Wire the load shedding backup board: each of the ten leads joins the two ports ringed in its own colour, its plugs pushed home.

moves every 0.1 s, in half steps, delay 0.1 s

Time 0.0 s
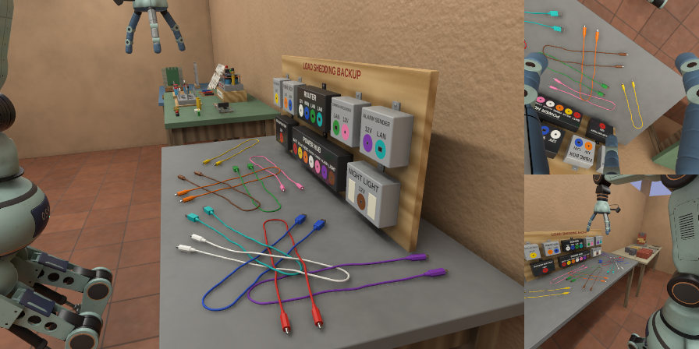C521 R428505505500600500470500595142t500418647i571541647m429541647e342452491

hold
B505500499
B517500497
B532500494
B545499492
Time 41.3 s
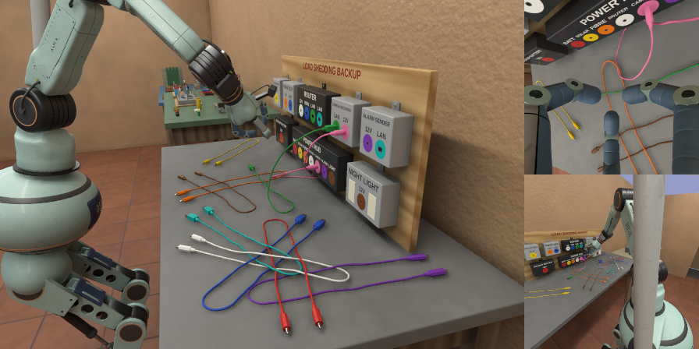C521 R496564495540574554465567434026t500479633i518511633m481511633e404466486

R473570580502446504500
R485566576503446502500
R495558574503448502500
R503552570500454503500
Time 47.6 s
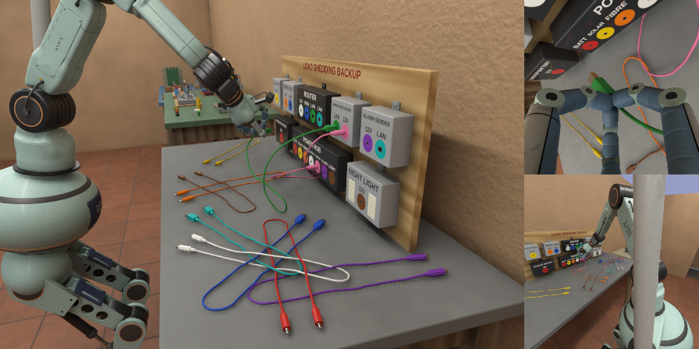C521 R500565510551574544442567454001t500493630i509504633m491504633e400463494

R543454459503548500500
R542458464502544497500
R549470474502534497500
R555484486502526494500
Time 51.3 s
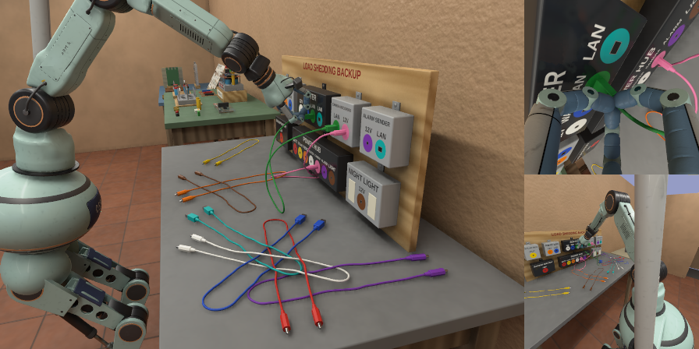C521 R527555503566571525429569489001t500495629i509506633m491506633e409470495

R498502499t500486503i507503499m494503499
R497500498t500485503i510505500m491505500
R492496497t500486504i510506501m490506501
R488490496t500494501m494503501
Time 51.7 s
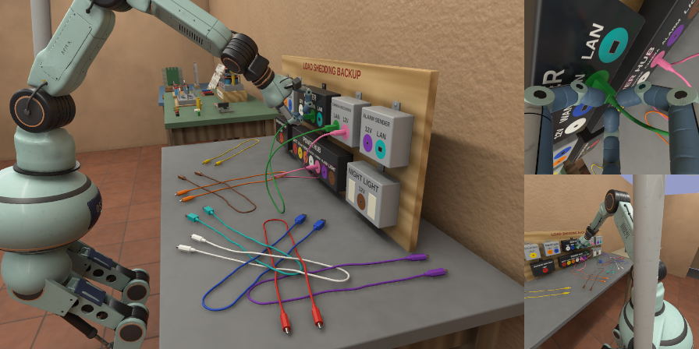C521 R526555502566571525429569489019t500482632i515508632m485508632e408469495

R485480496i502501500m498501500
R484470495t500501500
R482460494500502497500t500501500
R480454500502504494500
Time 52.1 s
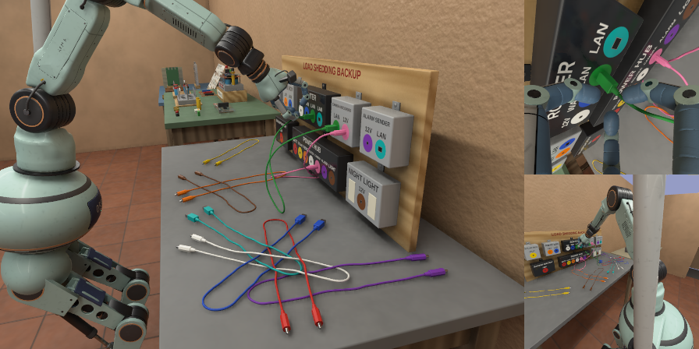C521 R523550501566571524429570489027t500478633i519511632m481510632e405466495

R470464517503514492500
R455486534505526494500
R441510549507536498500
R435530554508542499500
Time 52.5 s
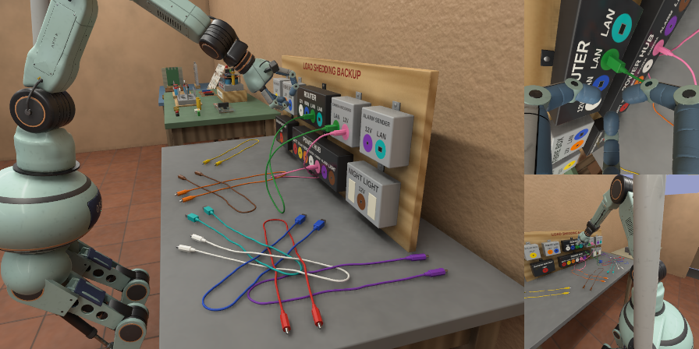C521 R513545508573567514432573505027t500479633i519510632m481510632e392458500

R433542553508546499500
R432548551508550499500
R433548553507552500500
R435546557506554502500
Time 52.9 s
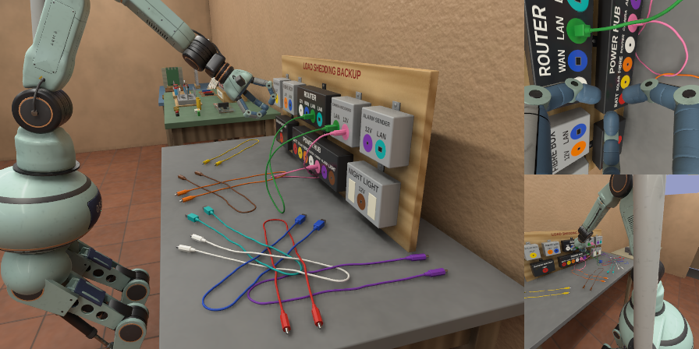C521 R500553517575565494439573530027t500479633i519510632m481510632e387456505

R442546561506554505500
R444546565506554509500
R441546569504554511500
R441546573503554510500
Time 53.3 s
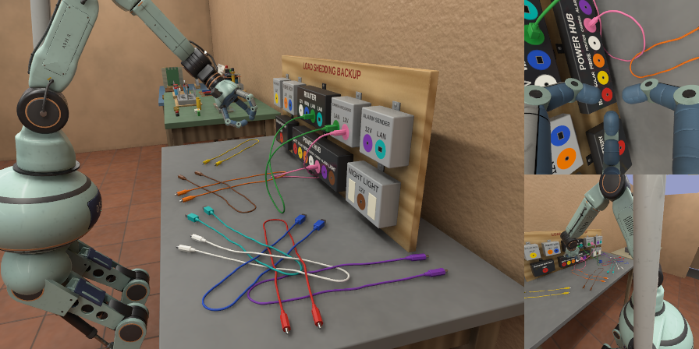C521 R485564532562570465456569558027t500479633i519510632m481510632e392461518

R442546571503554510500
R444546568503554510500
R447544565503554510500
R452542561501554508500
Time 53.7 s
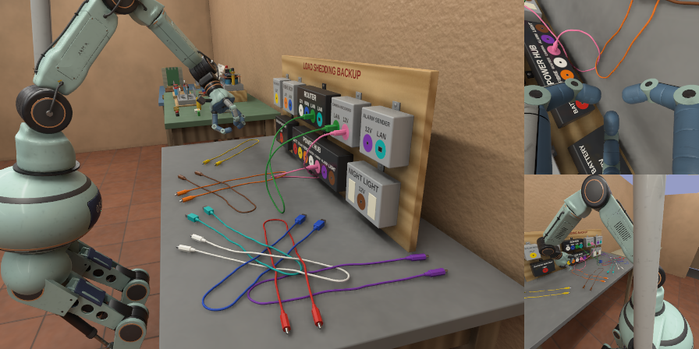C521 R473573545542573447476566571027t500479633i519510632m481510632e397469530

R453542563504556508500
R456542562504554508500
R460538560504552508500
R461538559507552508500
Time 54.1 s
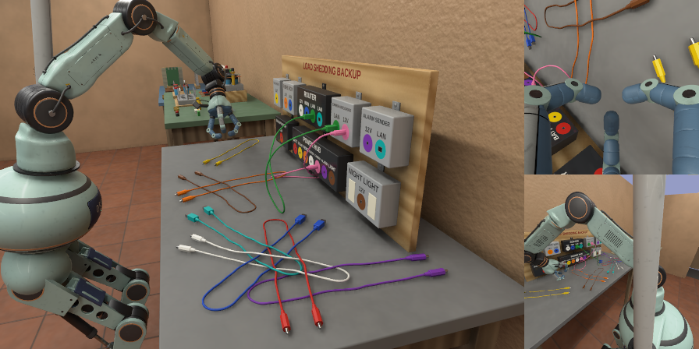C521 R461582559513576437503564577027t500479633i519510632m481510632e404483544

R462536554506550509500
R463536547504546511500
R467538535502538511500
R473538520500530510500
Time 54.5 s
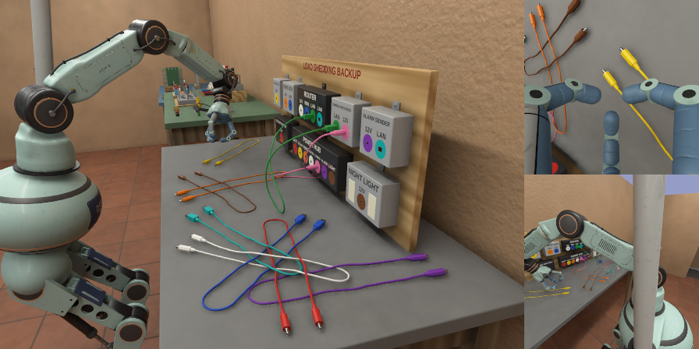C521 R452590571485578439526562573027t500479633i519510632m481510632e409497552

R480538500496520509500
R488532486494510508500
R494520488
hold
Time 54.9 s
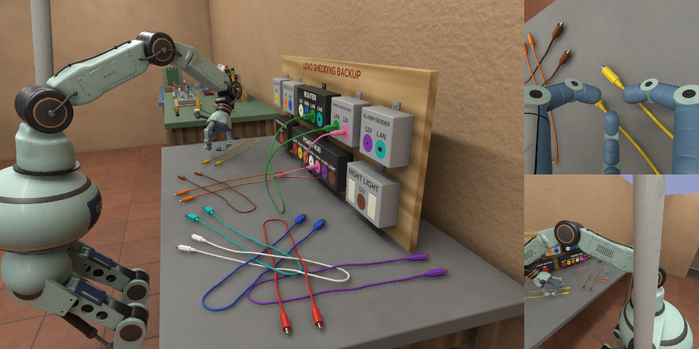C521 R447598570472574439531567567027t500479633i519510632m481510632e413506554

hold
hold
R492510487
R485520474499502502500
R485528474
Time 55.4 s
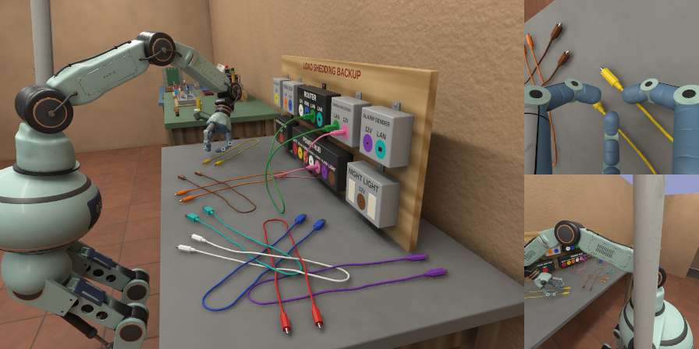C521 R446599569472575439531567568027t500479633i519510632m481510632e412505554

R490530480
R494524488
R496516492
R498508496
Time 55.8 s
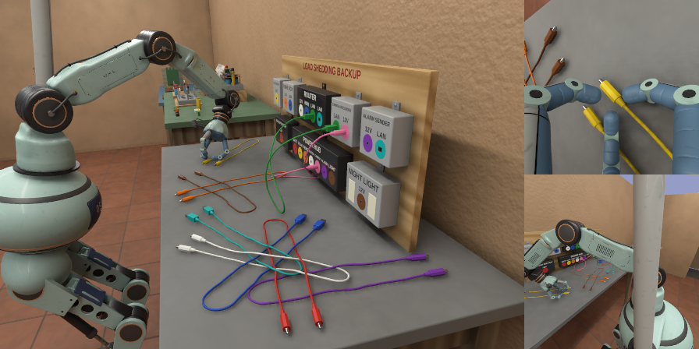C521 R444604565471574439531567567027t500479633i519510632m481510632e413505553

hold
hold
R500502500t500505500i496498500m504498500
R500504500
R500506500i496498500m504498500
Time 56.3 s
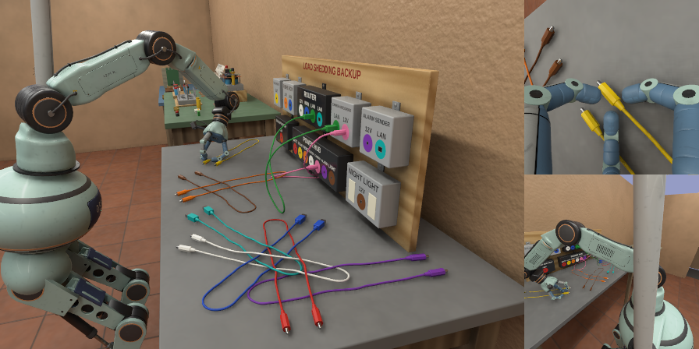C521 R444605564471574439532567567025t500480633i518510632m482510632e413505552

Rt500504500i496498500m504498500
Ri496499500m504499500
Rt500504500i495499500m504499500
Rt500504500i495499500m504499500
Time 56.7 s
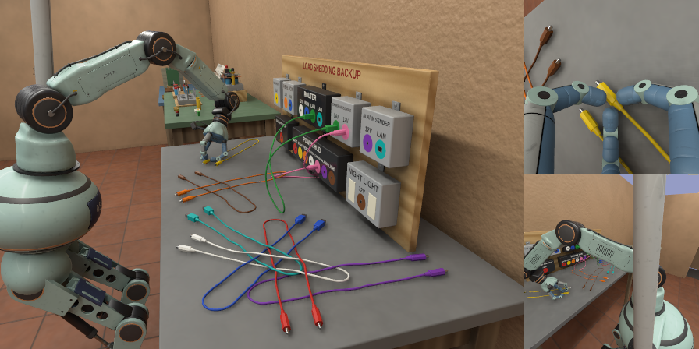C521 R444606564471574439532567567013t500486633i513506632m487506632e413506553

Rt500504500m504499501
Rt500505500i496498500m504499500
Rt500505500i500501500m500501500
Rt500501499i497499498m503499498
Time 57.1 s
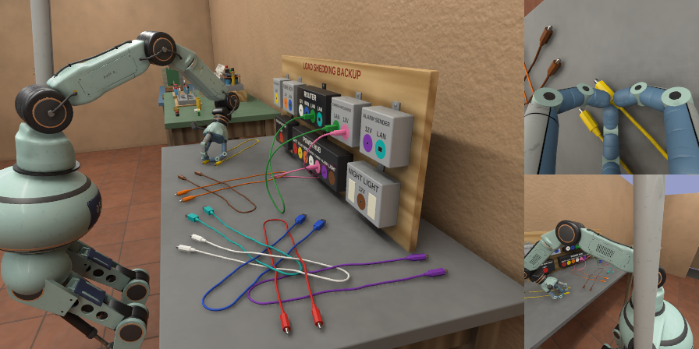C521 R444606564471574439532567567006t500490633i510505633m489505633e413506553

Rt500502498i494497496m506497496
R500496500m506497496
R500486500
R500472500i494498496
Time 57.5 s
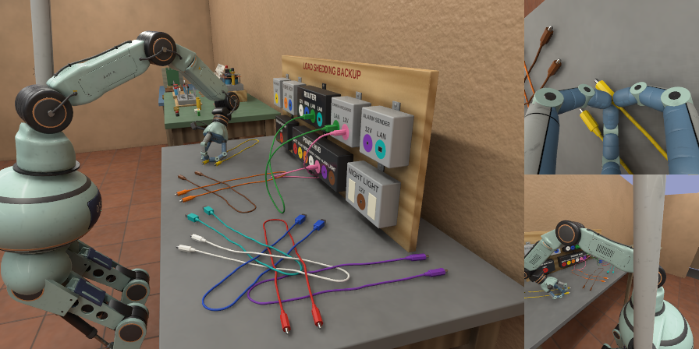C521 R444605564471574439532567567005t500491632i510504633m489505633e413505552

R500466500t500501499i496499497
R500476500t500502499i495498497
hold
hold
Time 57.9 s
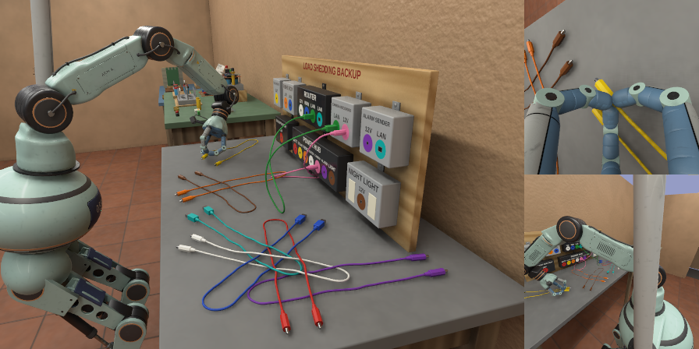C521 R444600564471574439532567567003t500492631i509504632m490504632e412502551

R500500500
R501496498t500502499i494498496m507497496
R502478497501498498500t500504497i491496493m510496493
R505460494502492497500t500505497i490495492m511495492
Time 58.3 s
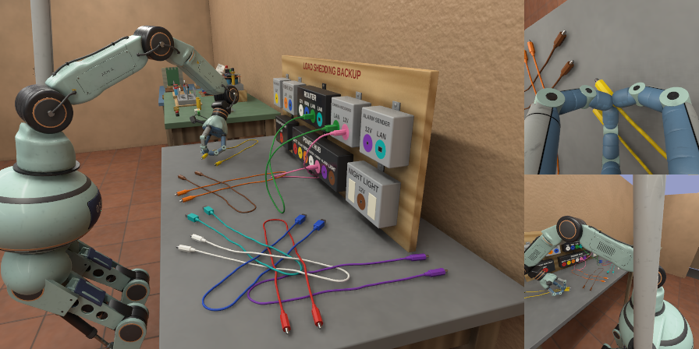C521 R444599564471574439531567567003t500493631i509504633m490504633e412502551

R512462487501480496500i489495492
R523472480497468498500
R532484477493458500500
R538492473490454500500
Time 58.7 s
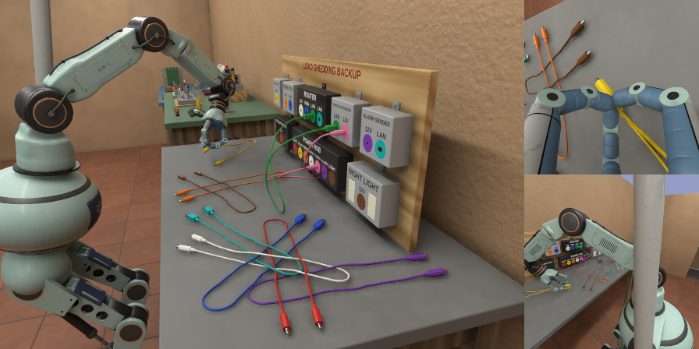C521 R447592561482575436523566571002t500494630i509504633m490504633e409494549

R540496473487452500500
R543496472486450502500
R544496475486450502500
R544498475487450500500
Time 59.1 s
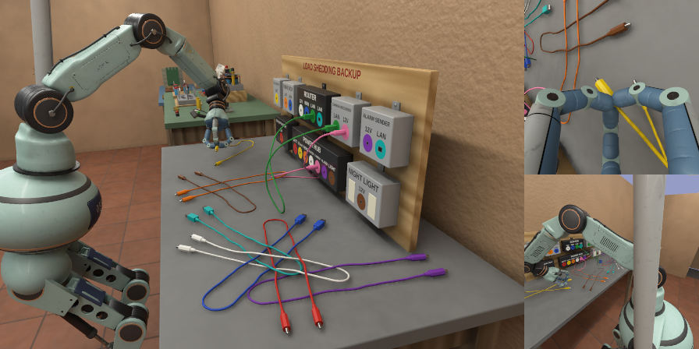C521 R456591555506569428497573569002t500494630i509504633m490504633e408492549

R545498473489450502500
R545496473488452503500
R544496471488452503500
R544496468488452503500
